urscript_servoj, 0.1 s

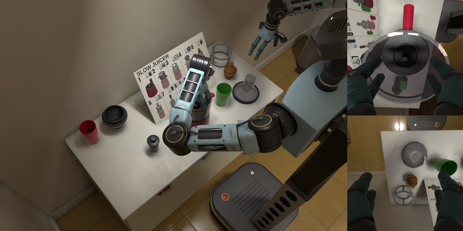R joints 121 59 -126 118 -80 75 143, 421 -241 292, 0 0 -100, 0 100 0, 112, tips 19 -66 131, 19 66 131, -19 66 131, -19 -66 131. L joints 59 46 -64 113 -109 100 -116, 431 166 245, 0 0 -100, -100 -6 0, 84, tips 19 51 132, 19 -49 132, -19 -48 132, -19 51 132. Torso joints 789. Base. Camera -91 741 1337, 40 -35 -85, -64 -77 1
servoj([2.1120, 1.0275, -2.1986, 2.0579, -1.3990, 1.3135, 2.4932]) # right
rq_move(0) # right
set_thumb([0.019, -0.066, 0.131]) # right
set_index([0.019, 0.066, 0.131]) # right
set_middle([-0.019, 0.066, 0.131]) # right
set_ring([-0.019, -0.066, 0.131]) # right
servoj([1.0347, 0.7955, -1.1212, 1.9674, -1.8977, 1.7533, -2.0278]) # left
rq_move(62) # left
set_thumb([0.019, 0.051, 0.132]) # left
set_index([0.019, -0.049, 0.132]) # left
set_middle([-0.019, -0.048, 0.132]) # left
set_ring([-0.019, 0.051, 0.132]) # left
set_torso([0.789])
set_base([0.000, 0.000, 0.0000])

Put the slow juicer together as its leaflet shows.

servoj([1.0272, 0.7966, -1.1264, 1.9640, -1.9072, 1.7432, -2.0319]) # left
rq_move(0) # left
set_thumb([0.020, 0.085, 0.118]) # left
set_index([0.019, -0.095, 0.110]) # left
set_middle([-0.019, -0.095, 0.109]) # left
set_ring([-0.019, 0.095, 0.110]) # left
